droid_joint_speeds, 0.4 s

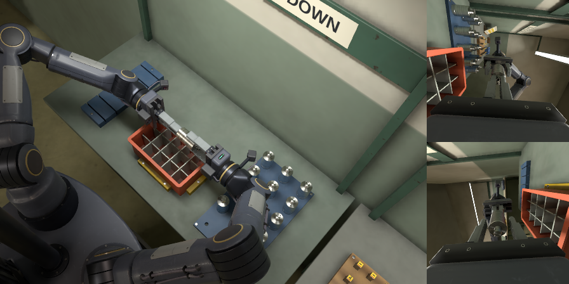R joints 30 38 21 107 59 72 -50, 437 -70 199, 0 100 0, 0 0 -100, 50. L joints 44 58 59 110 38 39 -34, 434 -14 199, 0 -100 0, 0 0 100, 8. Torso joints 510. Base. Camera 79 -458 1138, 37 32 -87, 69 -72 3

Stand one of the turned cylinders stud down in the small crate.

[0.05, -0.07, -0.06, -0.04, -0.11, 0.08, 0.07, 0.55, 0.04, -0.16, -0.05, -0.02, -0.05, 0.10, 0.10, 1.00, 0.000, 0.000, 0.000, 0.000]
